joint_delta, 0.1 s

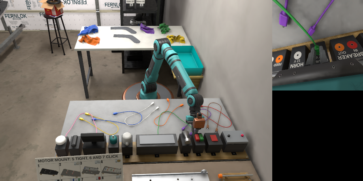R joints -25 15 93 -16 39 27, 855 326 57, 57 7 -81, -13 99 0, 13. Camera 1807 1 1209, -76 -6 -65, -9 100 1

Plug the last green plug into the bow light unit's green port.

R502508489503499496487
